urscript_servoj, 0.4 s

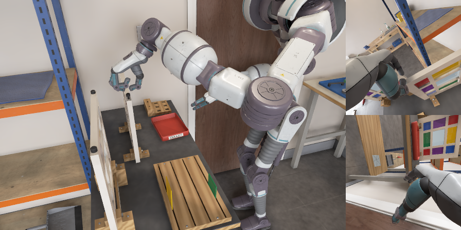R joints -39 6 -5 134 -28 -38 -25, 299 -269 -20, 37 -63 -69, 86 52 -1, 119, tips 21 -14 152, 30 130 154, 6 130 154. L joints 72 47 -58 110 42 -88 59, 720 205 338, 6 1 -100, -99 -14 -6, 4, tips 24 -39 133, 27 -72 135, 8 -54 93. Torso joints 568. Base. Camera 643 1110 774, -9 -85 -53, -99 13 -4
servoj([-0.6720, 0.1092, -0.0824, 2.3425, -0.4881, -0.6591, -0.4432]) # right
rq_move(0) # right
set_thumb([0.021, -0.014, 0.152]) # right
set_index([0.030, 0.130, 0.154]) # right
set_middle([0.006, 0.130, 0.154]) # right
servoj([1.2487, 0.8205, -1.0067, 1.9226, 0.7376, -1.5380, 1.0344]) # left
rq_move(246) # left
set_thumb([0.024, -0.039, 0.133]) # left
set_index([0.027, -0.072, 0.135]) # left
set_middle([0.008, -0.054, 0.093]) # left
set_torso([0.568])
set_base([0.000, 0.000, 0.0000])

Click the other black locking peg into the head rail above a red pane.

set_middle([0.006, 0.130, 0.155]) # right
servoj([1.2374, 0.8502, -0.9955, 1.9303, 0.7482, -1.5214, 1.0203]) # left
rq_move(254) # left
set_thumb([0.024, -0.045, 0.133]) # left
set_index([0.028, -0.065, 0.136]) # left
set_base([0.000, 0.000, 0.0005])
